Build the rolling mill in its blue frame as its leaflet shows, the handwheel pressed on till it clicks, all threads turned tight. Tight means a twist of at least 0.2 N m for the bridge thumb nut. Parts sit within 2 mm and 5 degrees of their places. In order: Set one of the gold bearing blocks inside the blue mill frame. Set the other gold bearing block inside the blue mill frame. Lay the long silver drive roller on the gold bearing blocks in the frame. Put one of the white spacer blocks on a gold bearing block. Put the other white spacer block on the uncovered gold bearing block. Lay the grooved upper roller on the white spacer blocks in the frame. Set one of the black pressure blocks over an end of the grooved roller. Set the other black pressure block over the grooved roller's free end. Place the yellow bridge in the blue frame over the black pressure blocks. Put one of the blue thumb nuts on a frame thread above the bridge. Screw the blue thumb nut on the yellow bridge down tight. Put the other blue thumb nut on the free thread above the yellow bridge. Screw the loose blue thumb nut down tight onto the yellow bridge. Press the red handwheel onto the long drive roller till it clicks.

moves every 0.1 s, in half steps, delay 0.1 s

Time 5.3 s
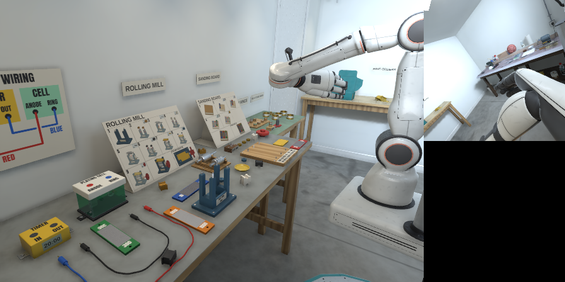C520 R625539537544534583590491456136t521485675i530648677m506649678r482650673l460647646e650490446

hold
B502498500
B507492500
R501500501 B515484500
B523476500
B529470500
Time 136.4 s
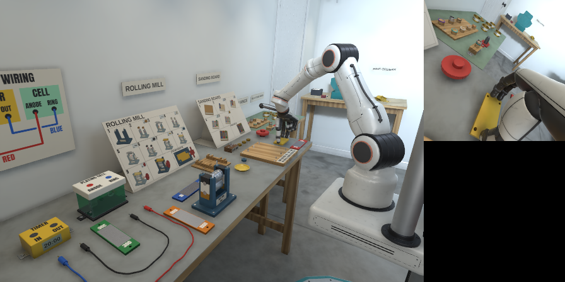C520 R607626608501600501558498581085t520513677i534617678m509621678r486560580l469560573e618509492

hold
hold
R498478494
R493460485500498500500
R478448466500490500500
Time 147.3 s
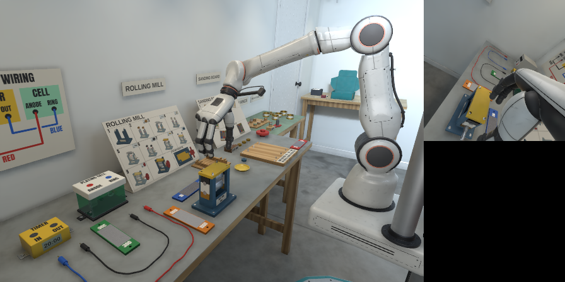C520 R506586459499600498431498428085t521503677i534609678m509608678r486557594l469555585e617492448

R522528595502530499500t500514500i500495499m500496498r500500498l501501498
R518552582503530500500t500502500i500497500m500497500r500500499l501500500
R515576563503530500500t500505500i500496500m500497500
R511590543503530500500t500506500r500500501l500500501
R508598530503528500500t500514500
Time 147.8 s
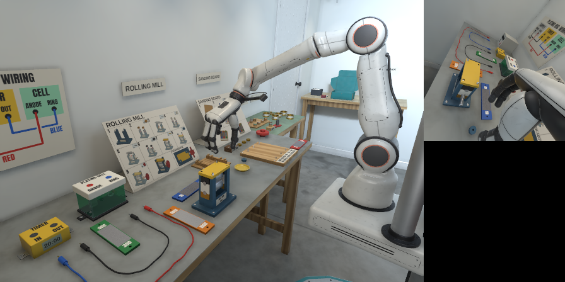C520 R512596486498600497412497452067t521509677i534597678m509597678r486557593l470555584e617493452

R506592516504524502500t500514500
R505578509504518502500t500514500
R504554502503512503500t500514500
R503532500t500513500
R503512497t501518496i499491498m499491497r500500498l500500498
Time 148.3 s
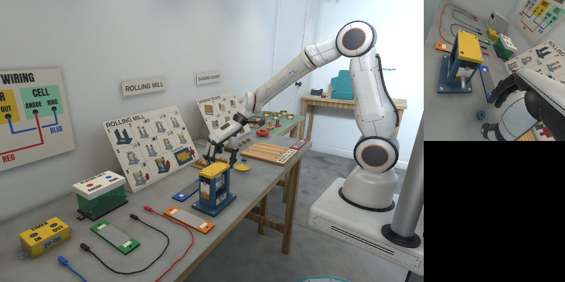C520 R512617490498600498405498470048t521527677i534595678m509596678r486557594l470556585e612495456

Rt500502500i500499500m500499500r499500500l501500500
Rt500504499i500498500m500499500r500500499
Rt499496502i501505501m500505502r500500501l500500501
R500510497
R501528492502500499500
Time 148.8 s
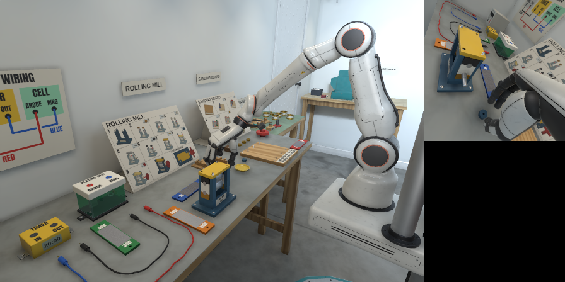C520 R513620490497600499404497471032t521540676i533593678m509593677r486557593l470555585e611495456

R499540490
R500540494
R502530499
R503518500
R503506500
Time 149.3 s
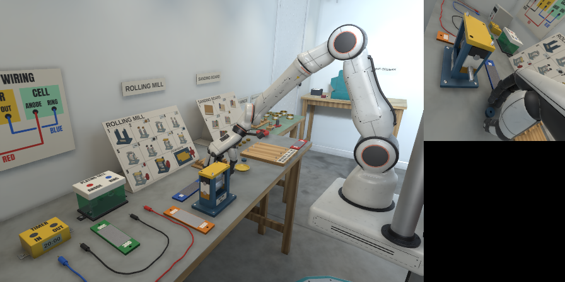C520 R512629489498600499404498471036t521538677i534595678m509595678r486557594l469555585e607497459

hold
hold
Rt500507500i500495500m500495500
hold
Ri500495500m500495500
Rt500507500i500495500m500495500
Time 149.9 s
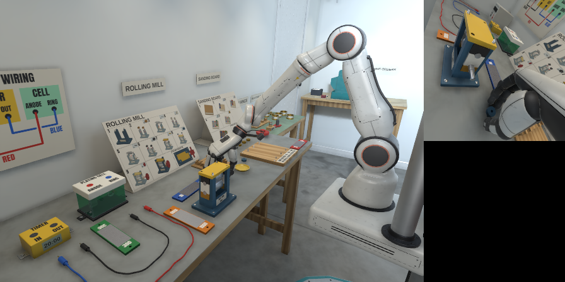C520 R512630489498600500404498471029t521542677i534591678m509592678r486557594l469555585e606497459

Ri500495500m500495500
Rt500507499i500495500m500494500
Rt500508499i500494500m500494500
Rt500504499i499499500m500499500
Rt501508498i499497499m500498499r500500499l501500499
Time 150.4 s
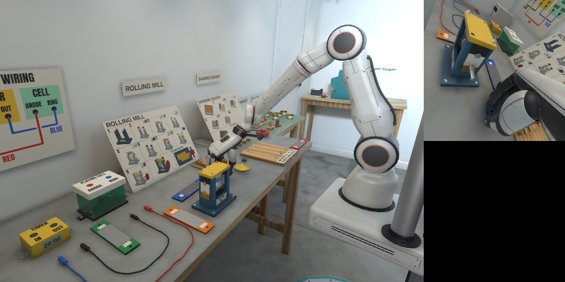C520 R512630489498600500404498471018t521546678i534585679m509585679r486557594l469555585e606497459

Rt501513496i499496498m500496497r500500496l501501496
Rt501516496i499493498m500494497
Rt501514496r500500496l501501496
Rt501514496i498492498r500500496l501501496
Rr500501496
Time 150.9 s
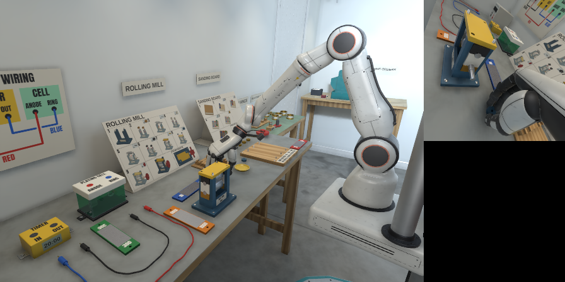C520 R512630489498600500404498471015t522548677i534585678m509585678r486557590l470556581e606497459

Rm500494497r500501496l500501497
Rr500501496l500501497
hold
R502496499m500494498r500501496l500501497
R502486499
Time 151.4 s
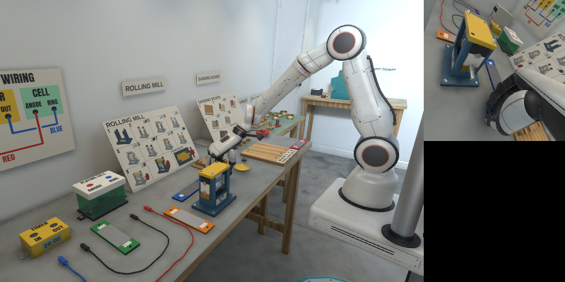C520 R512630489498600500404498471015t522548677i534585679m509584678r486558583l470558575e606497459

R502466499
R502446499500498500500t500514496r499502498l500501498
R502428496500490500500
R499412493500482500500
R500400487497476500500
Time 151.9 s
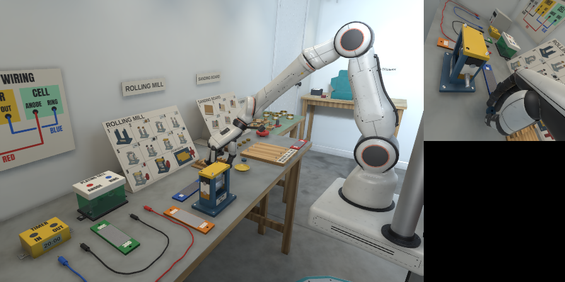C520 R512619488498600500405498468015t522548677i534585679m509585678r486560580l469560572e611495456

R499398480497472500500
R497400469499470498500
R495406454499468498500
R493420440496468498500
R490436427496468498500
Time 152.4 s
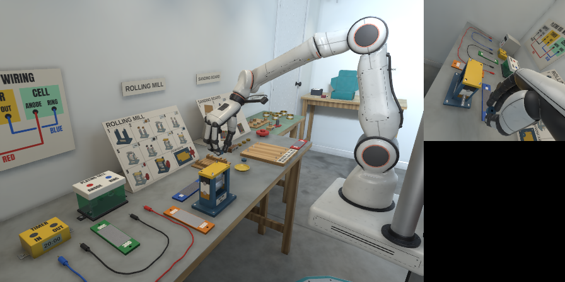C520 R511593481497600499417497445015t522548677i534585679m509585678r486560579l469560572e618493451

R486458414497470497500
R484478402496470498500
R483494398497468500500
R485502400497470500500
R487512405497474500500
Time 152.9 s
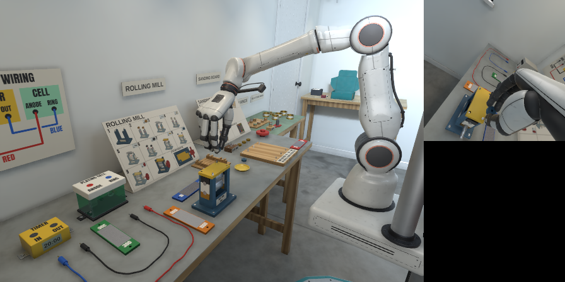C520 R507583460498600497434497425015t522548677i534585679m509585678r486560579l469560572e616493448

R488522415496478501500
R492528436496482501500
R497530463
R501524486497496500500
hold
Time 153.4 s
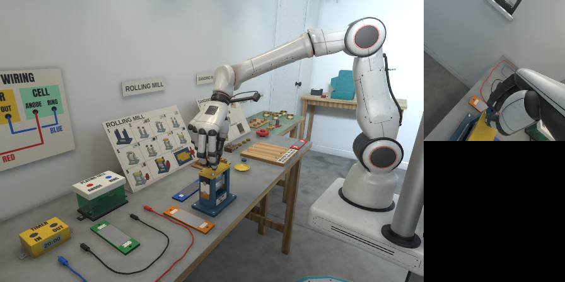C520 R503590437500600497452497412015t522548677i534585679m509585678r486560579l469560572e610494446

R503500500
R503498500
R503498500498500501500t499513496i499492497r500501500
hold
hold
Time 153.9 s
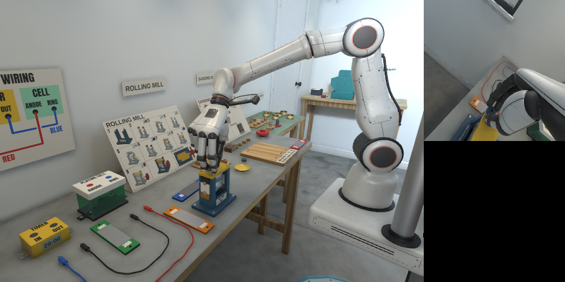C520 R503591437499600495453496412015t521548677i534585679m509585678r486560579l469560572e609494446

R500500500
R500502500
R502504499
R503506500
R503506500
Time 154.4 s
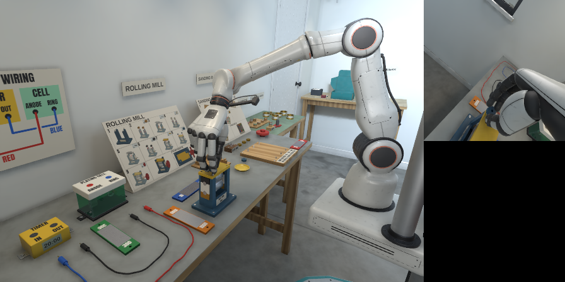C520 R503592437499600495453495412015t521548677i534584678m509585678r486561580l469560572e608494446

hold
R503502500
hold
R501500502
hold
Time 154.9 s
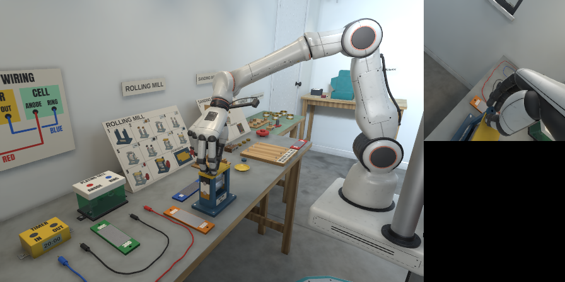C520 R503593437499600495453495412015t521548677i534584678m509585678r486561580l469560572e608495446

hold
R503498500
R503498500500504500500
R503500500500516500500
R504502502500528500500t501513496
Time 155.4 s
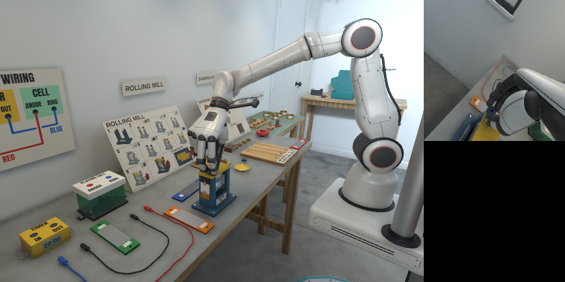C520 R503593437499600495452495413015t521548677i534584678m509585678r486561580l469560572e608495446

R504500502501534502500
R504500499501536502500
R504498499500538503500
R504498499500538503500
R504498499501536502500
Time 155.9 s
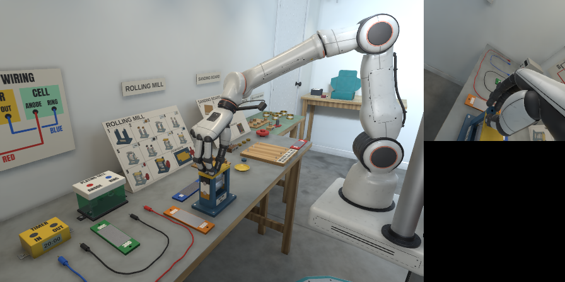C520 R503594436499600496429496429015t521548677i534585678m509585678r486561580l469560572e618492443

R503498500501536502500
R503498500501536502500
R504498499500536500500
R504498499500534500500
R503498500501532502500
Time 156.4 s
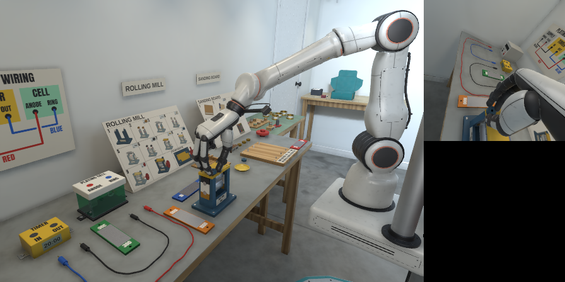C520 R503594436497600497408496462015t521548677i534585678m509585678r486561580l469560572e627490440

R503498500501520502500
R503498500
hold
hold
Rt501506499i499496499m500496499
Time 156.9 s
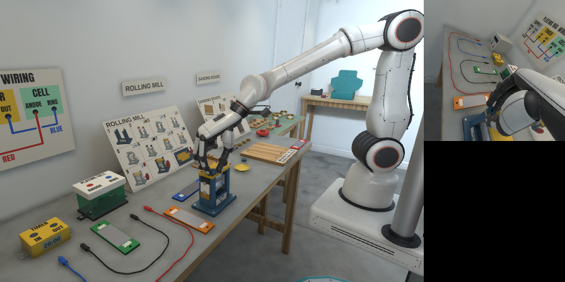C520 R503594436496600498403496476015t521548677i534585678m509585678r486561580l469560572e631490440

Rt500499500i500499500m500499500
Ri500501500m500501500
Rt500499500i500502500m500502500
Rt500498500i500502500m500503500
Rt500497500i500503500m500503500
Rt500492499i499508499m500508499r500499502l501498504
Rt500490500i499510500m500509500r500497509l500499505
Rm500507500r500499507l501497508
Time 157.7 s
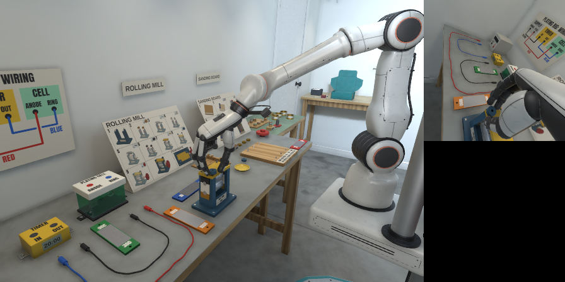C520 R503594436496600498403496476029t521541677i534592678m509592678r486560581l469559574e631490440

Rt500496500i500503500m500503500r500499504l500499504
Rr500500503l500499503
Rl500500502
Rr500500503
Rr500500503l501500502
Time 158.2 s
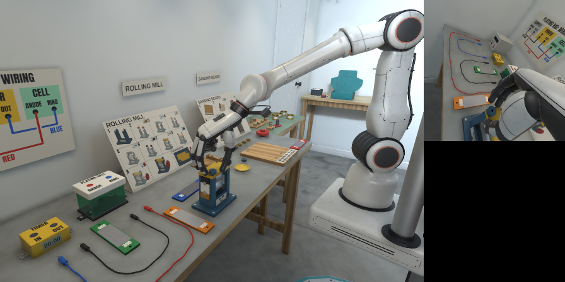C520 R503594436496600498403496476040t521536676i534597678m509597678r486558589l469557580e631490440

Rr500500503l501500502
hold
Rr500499502l500499502
R494498500
R482500497500500503500l501499501
R478500487
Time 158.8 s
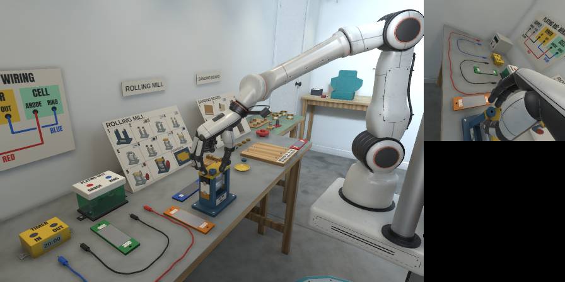C520 R502594436496600498403496476040t521536676i534597678m509597678r486557593l469556584e630490440

R484500472
R481498466t502502500
R468498475t503506499
R461498497t501508499
R463496519t498510499
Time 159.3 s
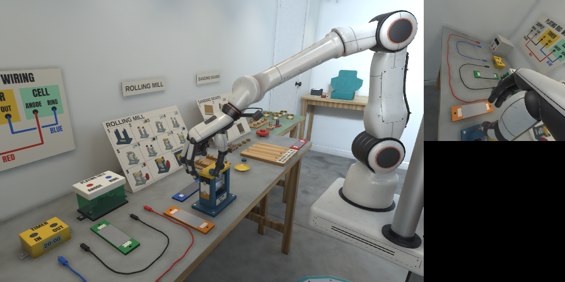C520 R496594430496600498403496476046t524530677i534597678m509597678r486557594l470556584e624491440

R479496537
R498498547t492503499
R518500542t492498500
R536500527t494494501
R544500505t497491502
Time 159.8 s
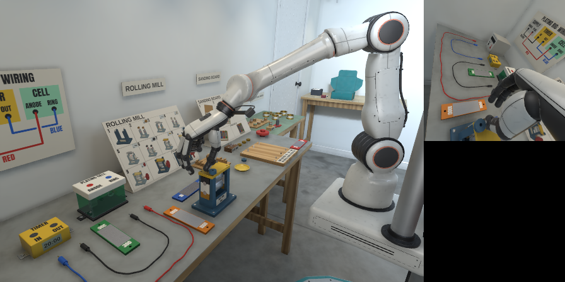C520 R493594438495600497403495476031t520545675i534597678m509597678r486557594l470556584e621491441

R541500483t500490502
R528500468t503490502
R509500458t506494501
R486500462t508499500
R469500477t507504500
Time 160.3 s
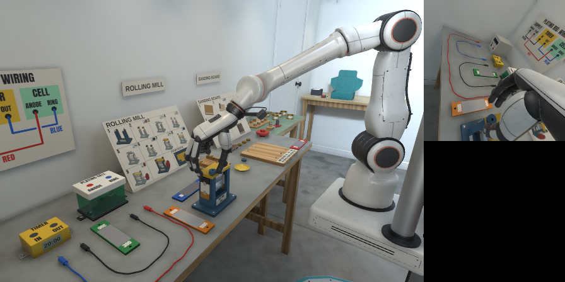C520 R499594432495600498403495476048t517528677i534597678m509597678r486557594l470556584e628490440

R462498496t505508499
R465496517t501510499
R478496535t497510498
R495498546t492507499
R517498544t488501500
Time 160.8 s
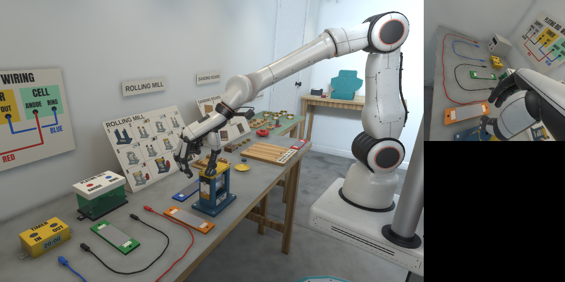C520 R491594432496600497403495477037t532538676i534597678m509597678r486557594l470556584e620491440

R536500530t489495501
R545500506t493490502
R541500483t497488502
R527502466t501490502
R509502458t506493501
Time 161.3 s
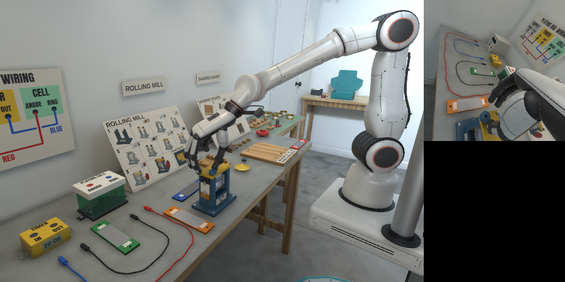C520 R498594438495600498403494476037t513539676i534597678m509597678r486557594l470556584e627490440

R487500464t508498501
R469498477t508504500
R462498496t506508500
R462498517t502511499
R475496535t497512498
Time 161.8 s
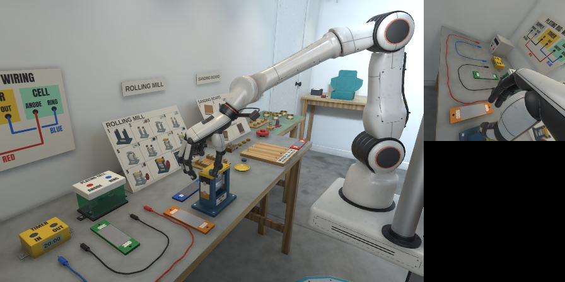C520 R493594430496600498403496476047t528528678i534597678m509597678r486557594l470556584e623491440

R495496546t491510498
R515496545t488504499
R536498530t488496501
R543500507t492490502
R542500485t496488502
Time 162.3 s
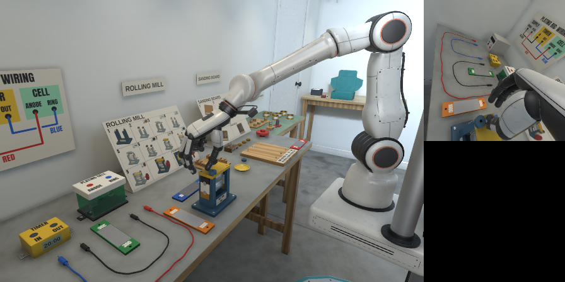C520 R495594439495600497403494476029t518546674i534597678m509597678r486557594l470556584e623491441

R528502468t501488502
R509502458t505491502
R487502461t508497501
R471500475t509503500
R462498496t506508499
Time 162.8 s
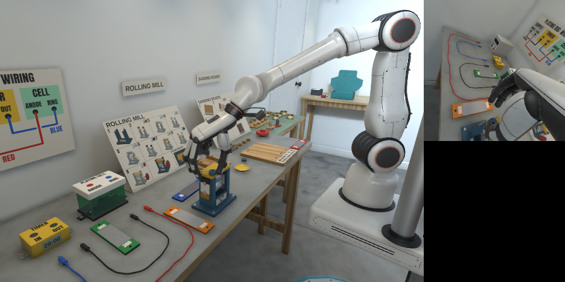C520 R497594431496600498403495476051t519525678i534597678m509597678r486557594l470556584e627490440

R463496519t502511499
R475496535t498512499
R495498546t492510499
R515496545
R535496531t487496500
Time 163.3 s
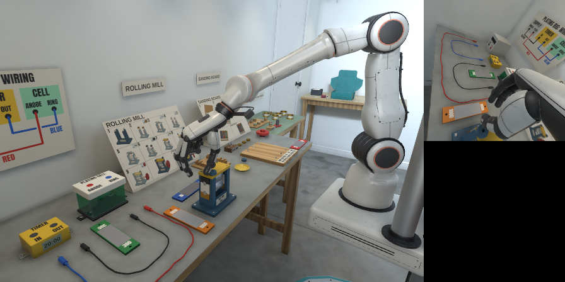C520 R491594436495600497403495477030t528545675i534597678m509597678r486557594l470556584e620491440

R543500507t490490501
R542500485t495488502
R538504480t500487503
R537508491t504490502
R530508501t506495501
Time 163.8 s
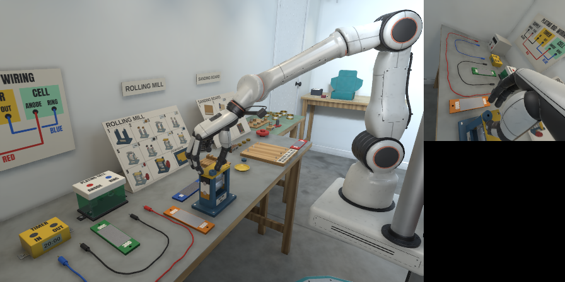C520 R501594436495600498403494476041t516535676i534597678m509597678r486557594l470556584e628490440

Rt504500500
Rt503503500
hold
hold
R503500503500482500500t501501500
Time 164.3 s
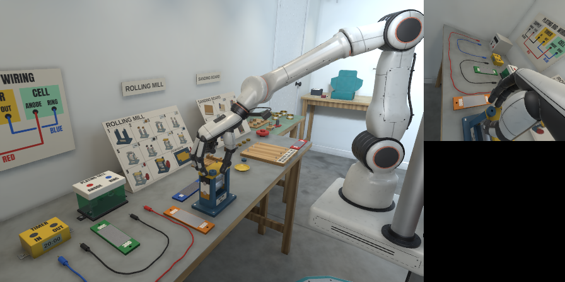C520 R503595436495600498403495476041t521535677i534597678m509597678r486557594l470556584e631490440

R503500503502464499500
R501498504500456500500
R500498503500448500500
R500500503499440498500
R498500504499436498500
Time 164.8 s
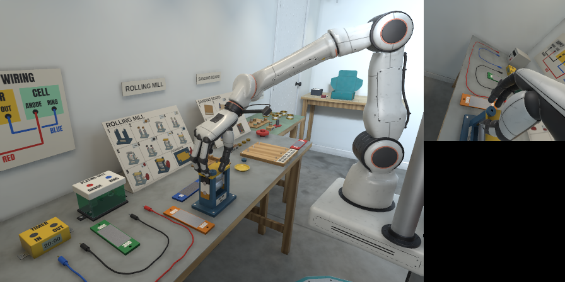C520 R503595436496600497416495446040t521535677i534597678m509597678r486557594l470556584e624491441

R498500507499436498500
R498500507499434498500t493502499
R495500507499438498500t489501499
R492500509500460500500t485501499
hold
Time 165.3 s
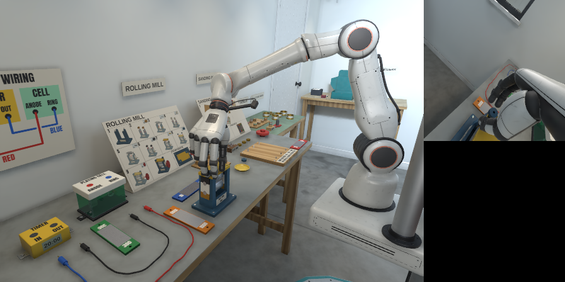C520 R504595436500600495464495407039t535537676i534597678m509597678r486557594l470556584e606495447

Rt481498500
R501502502t498499500
Rt501500501i500498500m500497500
Rt503503501i500496500m500495500
Ri500496500m500495500
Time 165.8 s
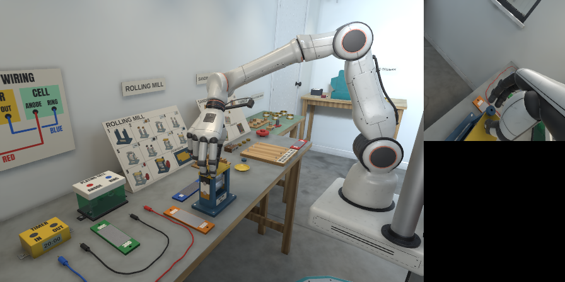C520 R503595437499600495466495406037t519537676i534596678m509596678r486557594l470556584e603496448

Rt502505500i500496500m500495500
Rt502505500i500496500m500495500
Rt502505500i500496500m500495500
Rt501505500i500496500m500495500
Rt501505500i499500500m500495500
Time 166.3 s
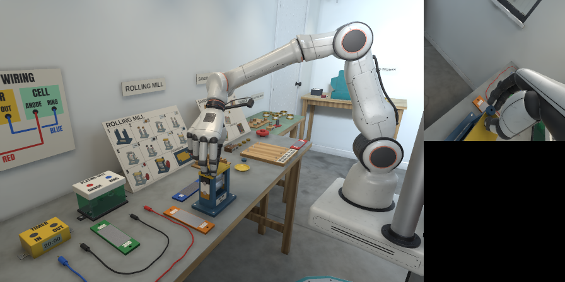C520 R503594437499600496467496406027t520541677i534590678m509588678r486557594l470556584e603497448

Rt501505500i500501500m500499500
Rt501506500
Rt500506500
Rt500506500
Rt500506500
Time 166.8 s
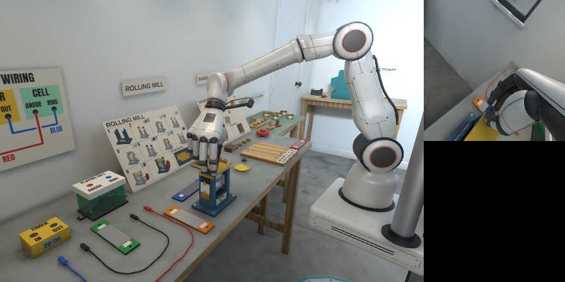C520 R503594437499600495467496406020t521548677i534591678m509587678r486557594l470556584e603497448

Rt501510497i499495499m500494498
Rt503527490i498487496m499486494r500500496l500501497
Rt505542480i497479492m499478489l501500496
Rt506545478i497478492m499477489r500500496l501501496
Rt506545478i496478492m499477489r500500496l501501496
Rr500500496
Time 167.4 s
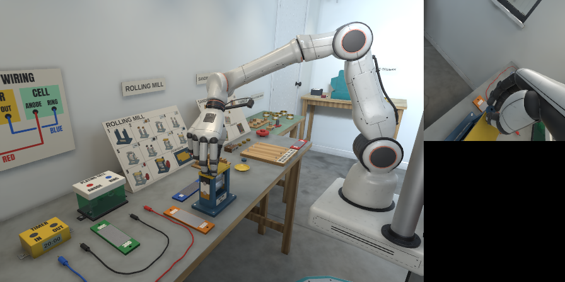C520 R503595437499600495467496406013t521552676i535588677m509585678r486557589l470556580e603497448

Rr500501496l500501497
Rr500501496l500501497
R503500497498504501500
R505500496498528501500r499501496l500501497
R505500496500554500500
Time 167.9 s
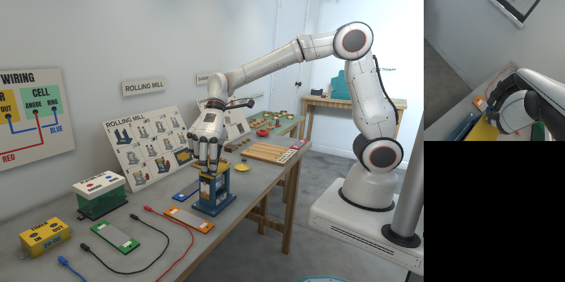C520 R503595437499600495463495407013t521552676i534588677m509585678r486558583l470558575e603496448

R506500495500564500500
R505500496498566501500r500502498l500501498
R505500496500568503500
R505500496500564503500
R503500497500556503500t512546478i496481493m498476488r499501499
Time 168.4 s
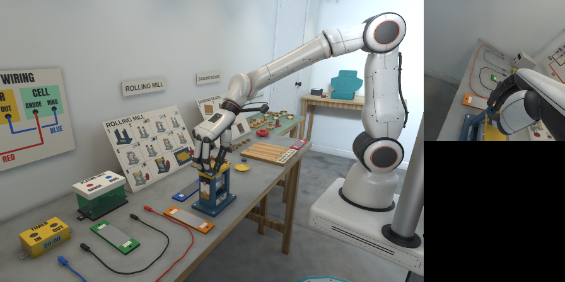C520 R503595437498600496417496444013t516552676i534586677m509586678r486560580l469560572e620491443

R503500497501550502500
R505498493501544502500t516543479i496480493m499481491
R505498493501538502500t517542479i496478491m499484491
R503498492500532503500
R503498492500530503500
